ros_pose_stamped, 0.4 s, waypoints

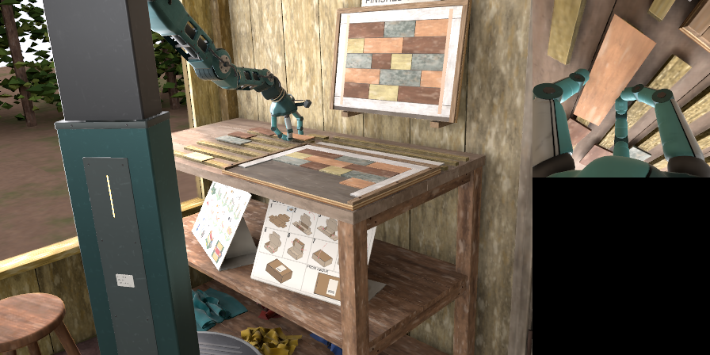R 650 -191 19, 12 -8 -99, -84 52 -14, 34, tips 0 -60 154, 7 4 145, -7 4 145. Base. Camera -1157 -704 452, 91 31 -29, 30 -95 -8
pose: {position: {x: 0.6501, y: -0.1915, z: 0.0187}, orientation: {x: -0.484, y: 0.872, z: -0.063, w: 0.033}}
gripper: {position: 0.0339}
thumb: {thumb_x: 0.0000, thumb_y: -0.0600, thumb_z: 0.1541}
index: {index_x: 0.0069, index_y: 0.0040, index_z: 0.1450}
middle: {middle_x: -0.0068, middle_y: 0.0039, middle_z: 0.1451}
base: {forward: 0.0000, left: 0.0000, turn_left: 0.000}

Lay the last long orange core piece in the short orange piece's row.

pose: {position: {x: 0.6039, y: -0.2104, z: 0.0469}, orientation: {x: -0.381, y: 0.922, z: -0.049, w: 0.043}}
gripper: {position: 0.0190}
thumb: {thumb_x: 0.0000, thumb_y: -0.0560, thumb_z: 0.1545}
index: {index_x: 0.0048, index_y: 0.0029, index_z: 0.1442}
middle: {middle_x: -0.0038, middle_y: 0.0019, middle_z: 0.1432}
base: {forward: -0.0001, left: 0.0000, turn_left: 0.000}
